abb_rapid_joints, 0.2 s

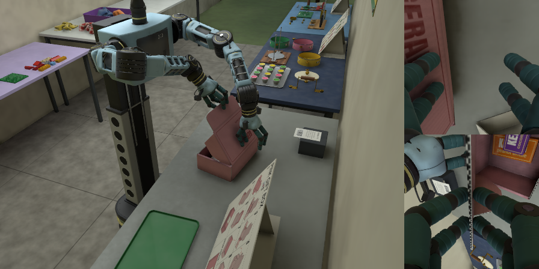R joints 106 26 -113 125 50 -60 -71, 450 18 260, 57 30 -77, -80 0 -59, 1, tips 19 -9 131, 19 9 131, -19 8 132, -19 -8 132. L joints 86 -2 -116 46 97 -62 -130, 601 10 125, 18 0 -98, 98 -1 18, 64, tips 18 41 131, 19 -40 131, -19 -40 131, -19 40 131. Torso joints 767. Base. Camera 1048 -997 919, -47 68 -57, 83 56 -3
T_ROB_R: MoveAbsJ [105.9,26.5,-112.5,125.4,49.8,-60.1,-71.0], vmax, fine, tool0;
T_ROB_R: g_MoveTo 1.5;
T_ROB_R: Set_thumb [18.7,-8.7,130.9];
T_ROB_R: Set_index [18.6,9.0,131.0];
T_ROB_R: Set_middle [-18.6,7.7,131.9];
T_ROB_R: Set_ring [-18.6,-8.3,131.8];
T_ROB_L: MoveAbsJ [86.1,-2.4,-115.8,46.3,96.7,-62.0,-130.4], vmax, fine, tool0;
T_ROB_L: g_MoveTo 64.3;
T_ROB_L: Set_thumb [18.5,40.6,130.9];
T_ROB_L: Set_index [18.6,-39.9,130.8];
T_ROB_L: Set_middle [-18.6,-39.9,131.3];
T_ROB_L: Set_ring [-18.6,40.0,131.1];
Set_torso [767.1];
Set_base [0.0,0.0,0.0];

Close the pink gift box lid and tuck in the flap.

T_ROB_R: MoveAbsJ [103.0,24.0,-116.5,130.1,30.3,-68.6,-61.0], vmax, fine, tool0;
T_ROB_R: g_MoveTo 0.0;
T_ROB_R: Set_thumb [18.7,-6.7,131.2];
T_ROB_R: Set_index [18.6,6.0,131.3];
T_ROB_R: Set_middle [-18.6,5.9,130.8];
T_ROB_R: Set_ring [-18.6,-7.0,130.7];
T_ROB_L: MoveAbsJ [86.4,-1.8,-116.0,47.9,96.1,-61.4,-129.1], vmax, fine, tool0;
T_ROB_L: g_MoveTo 64.7;
T_ROB_L: Set_index [18.6,-40.1,130.7];
T_ROB_L: Set_middle [-18.6,-40.6,131.1];
T_ROB_L: Set_ring [-18.6,40.4,130.7];
